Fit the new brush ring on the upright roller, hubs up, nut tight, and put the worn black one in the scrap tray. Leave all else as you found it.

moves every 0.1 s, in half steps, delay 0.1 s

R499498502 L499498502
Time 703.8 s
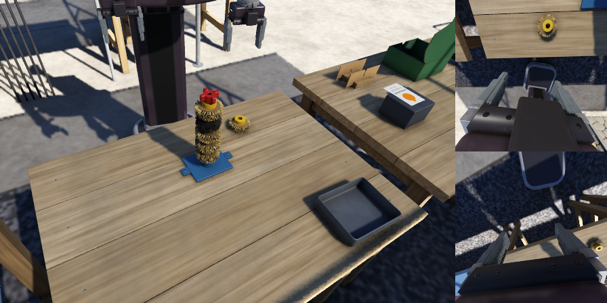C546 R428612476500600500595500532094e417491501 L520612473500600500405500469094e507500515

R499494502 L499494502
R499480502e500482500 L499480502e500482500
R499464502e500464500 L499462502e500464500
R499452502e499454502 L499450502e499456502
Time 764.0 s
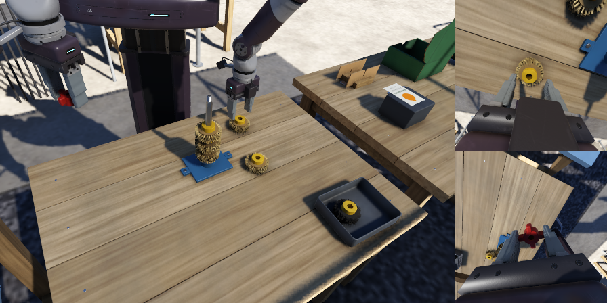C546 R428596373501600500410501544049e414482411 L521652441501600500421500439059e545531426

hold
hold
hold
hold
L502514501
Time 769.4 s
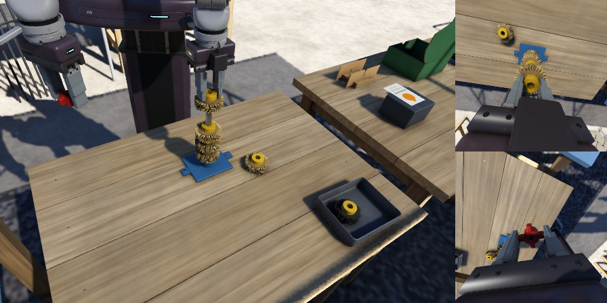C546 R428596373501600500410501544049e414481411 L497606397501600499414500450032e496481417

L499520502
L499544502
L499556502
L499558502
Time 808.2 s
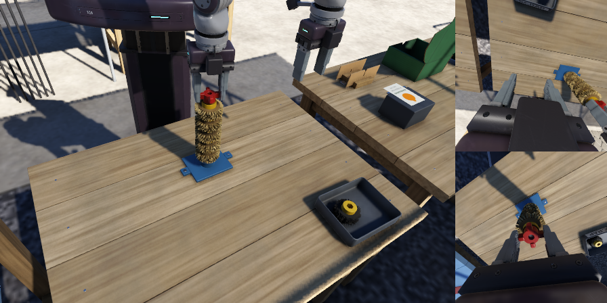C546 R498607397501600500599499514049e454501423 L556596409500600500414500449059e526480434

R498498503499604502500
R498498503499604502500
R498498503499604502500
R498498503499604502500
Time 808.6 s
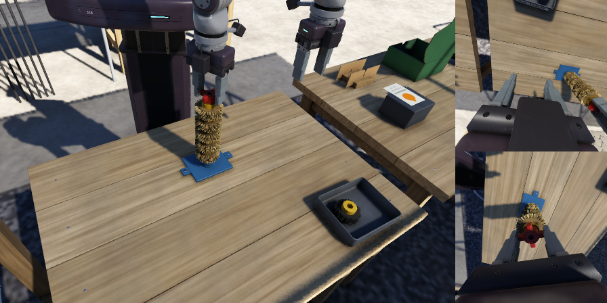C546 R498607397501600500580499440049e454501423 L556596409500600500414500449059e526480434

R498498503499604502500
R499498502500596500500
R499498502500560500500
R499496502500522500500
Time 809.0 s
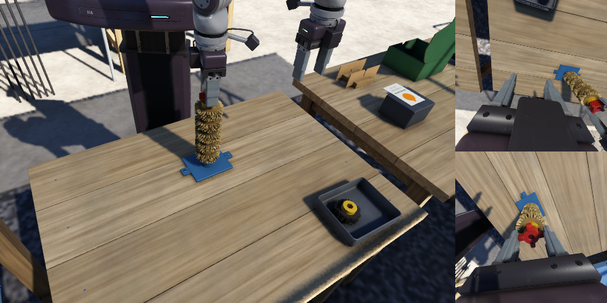C546 R498607397501600500516500401049e454501423 L556596409500600500414500449059e526480434

hold
hold
R499496502500500500517
hold
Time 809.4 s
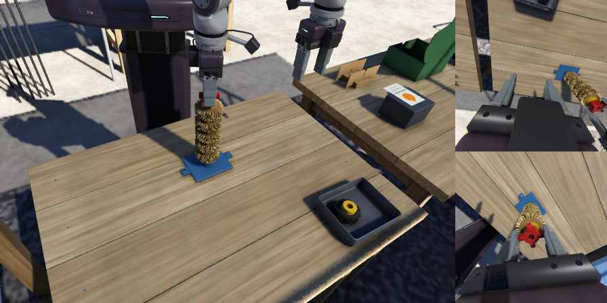C546 R498607397501600500506500400049e454501423 L556596409500600500414500449059e526480434

R498498503
hold
R496500502500492500500
R497500501500456500500
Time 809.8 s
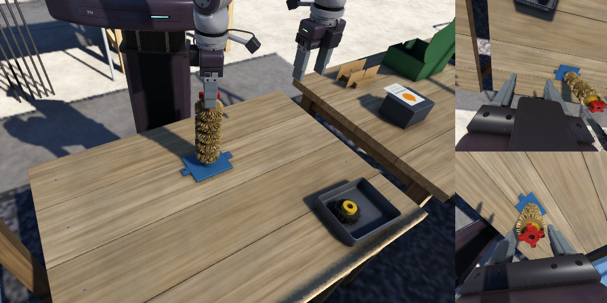C546 R498606397501600500507500400066e454501423 L556596409500600500414500449059e526480434

R499498502500420500500
R499498502500402500500
R497498501500398500500
R496498502500398500500
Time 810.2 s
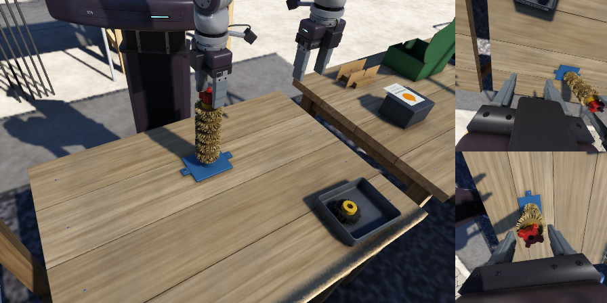C546 R498607397501600500562499422066e454501423 L556596409500600500414500449059e526480434

R496498502500398500500
R499498502500398500500
R499498502500398500500
R499498502500398500500
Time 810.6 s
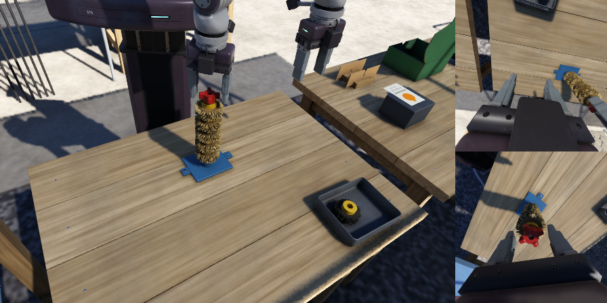C546 R498606397501600500599499487066e454501423 L556596409500600500414500449059e526480434

R497498501500400500500
R497498501500400500500
R496498502500398500500
R498498503500398500500
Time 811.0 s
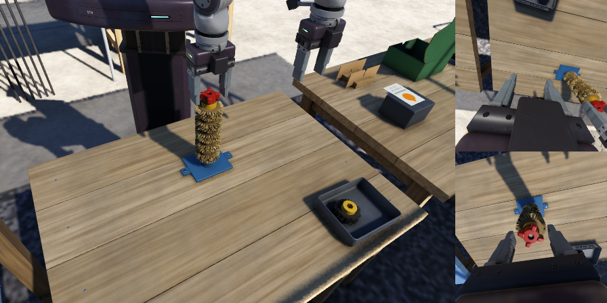C546 R498606397500600500581500559066e454501423 L556596409500600500414500449059e526480434

R499498502500398500500
R499500502500398500500
R497500501500404500500
R497500501498434499500
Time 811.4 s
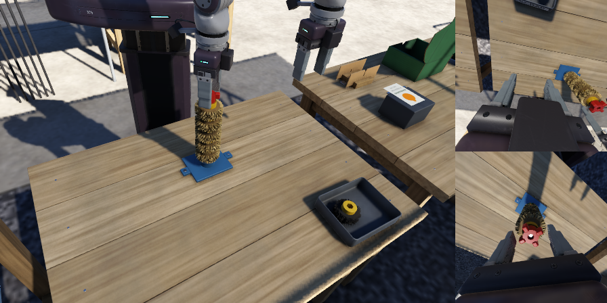C546 R498607397500600500517500599066e454501423 L556596409500600500414500449059e526480434

R496498502498468499500
R496498502500490500500
R499498502500498500500
hold
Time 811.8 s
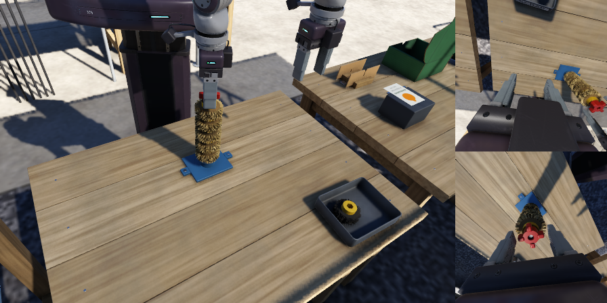C546 R498607397500600500494500600066e454501423 L556596409500600500414500449059e526480434

R499498502500500500474
hold
hold
hold
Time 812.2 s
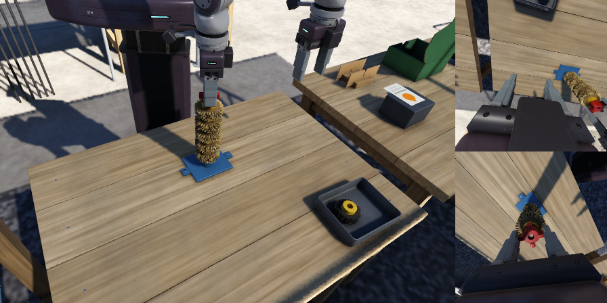C546 R498607397500600500493500600049e454501423 L556596409500600500414500449059e526480434

R496498502500508500500
R496498502500540500500
R496498502500576500500
R496498502500594500500
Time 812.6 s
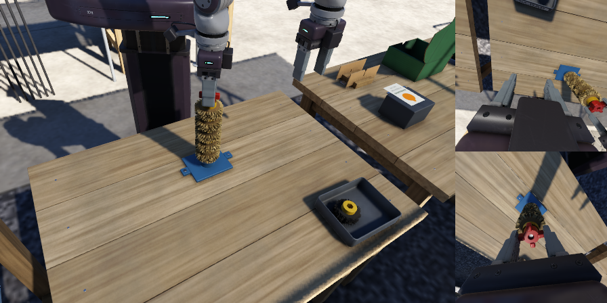C546 R498607397500600500514500599049e454501423 L557596409500600500414500449059e526480434

R496498502500596500500
R496498502500596500500
R496498502500596500500
R498498503500596500500
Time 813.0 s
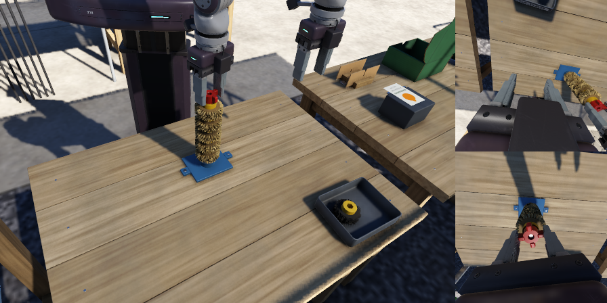C546 R498607397500600500576500565049e454501423 L556596409500600500414500449059e525480434

R498498503500596500500
R498498503500596500500
R498498503500598500500
R498498503500596500500
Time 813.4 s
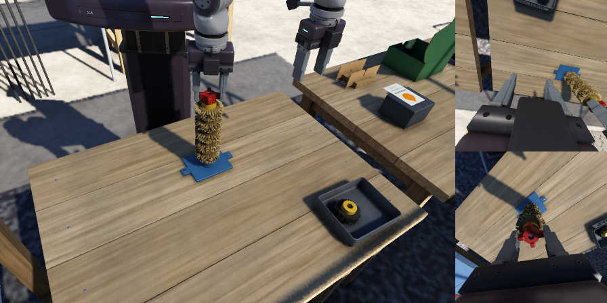C546 R498607397500600500600500497049e454501423 L556596409500600500414500449059e526480434

R498498503500596500500
R498498503500596500500
R498498503500594500500
R498498503500578500500
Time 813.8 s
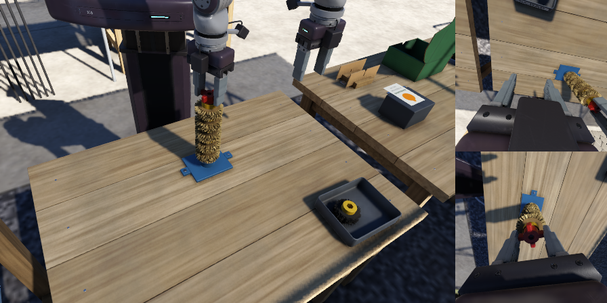C546 R498607397501600500573500432049e454501423 L556596409500600500414500449059e526480434

R498498503500562500500
R498498503500554500500
R499498502500552500500
R499498502500554500500
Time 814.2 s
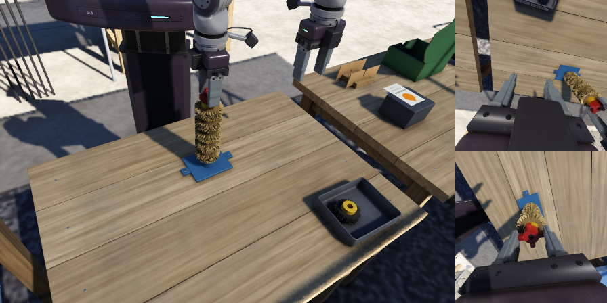C546 R498607397500600500535500406049e454501423 L556596409500600500414500449059e526480434

R499498502500552500500
R499498502500534500500
hold
hold
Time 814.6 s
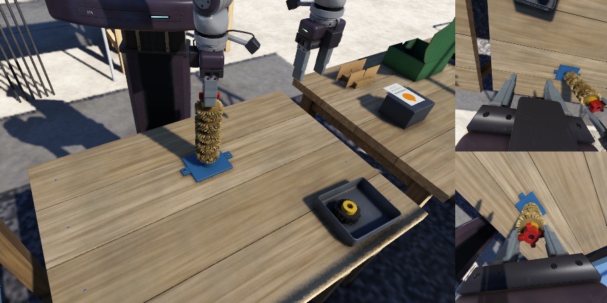C546 R498607397500600500510500400049e454501423 L556596409500600500414500449059e526480434

R499498502500508500525
hold
hold
hold
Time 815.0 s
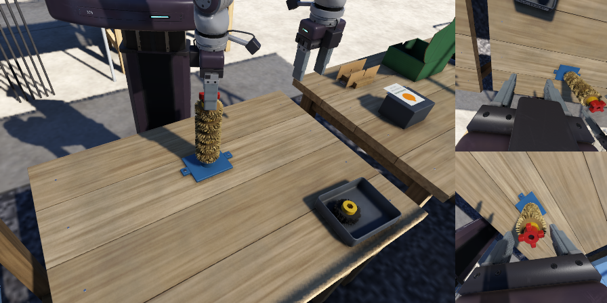C546 R498607397500600500507500400074e455501423 L556596409500600500414500449059e526480434

R496494502
R496470502
R495444501500500500503
R480432498
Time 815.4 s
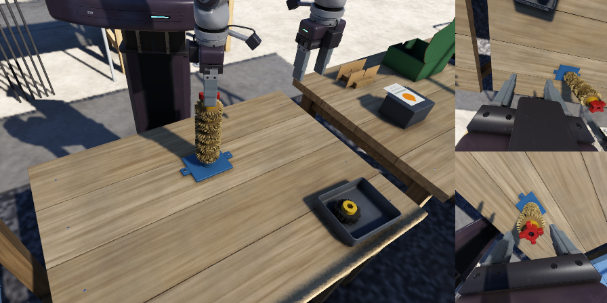C546 R498603397500600500506500400076e454500423 L556596409500600500414500449059e526480434

R459434494500500500506
R431454487
R408476482500500500507
R397488478
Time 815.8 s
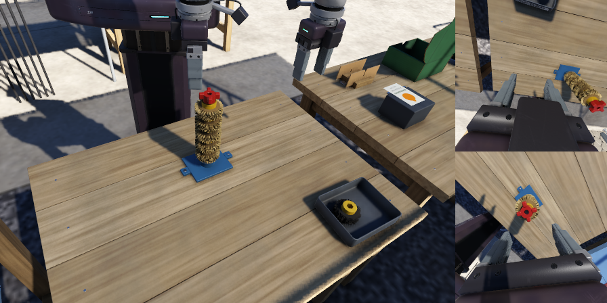C546 R487591394501600500506500400090e445489425 L556596409500600500414500449059e526480434

R395492477501500503504
R407494479
R427494486
R459496494e484486495 Le499500502
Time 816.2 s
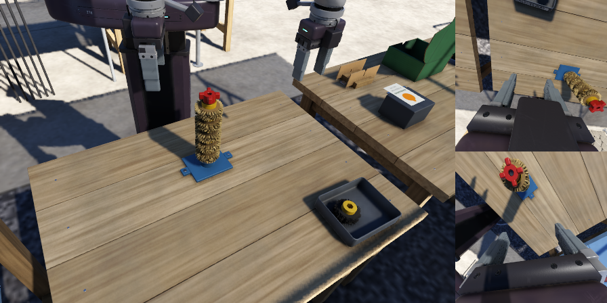C546 R467589390501600500506500400094e433482423 L556596409500600500414500449059e526480434

R484500500
hold
hold
hold
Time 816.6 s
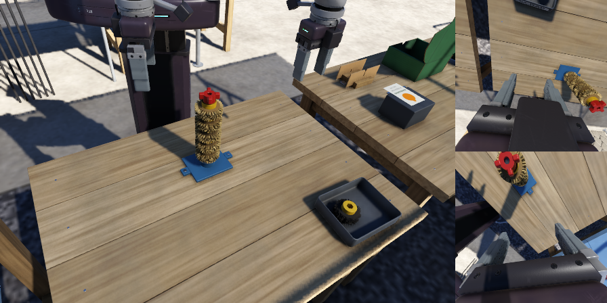C546 R464589389500600500506500400094e431481423 L557596409500600500414500449059e526480434

hold
hold
R495498501
hold
hold
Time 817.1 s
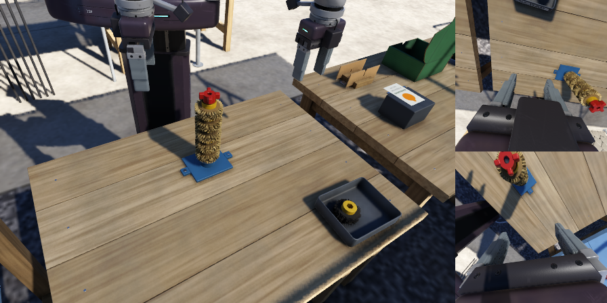C546 R463589389500600500506500400094e431481423 L556596409500600500414500449059e525480434

hold
hold
hold
hold
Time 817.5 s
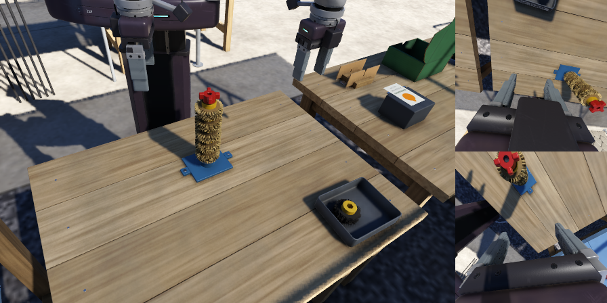C546 R463589389500600500506500400094e431480423 L556596409500600500414500449059e526480434

hold
hold
hold
hold
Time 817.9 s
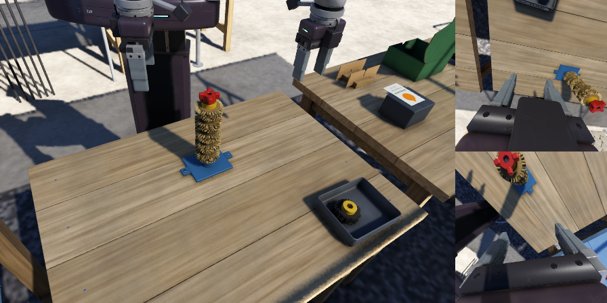C546 R463589389500600500506500400094e431480423 L556596409500600500414500449059e526480434

done
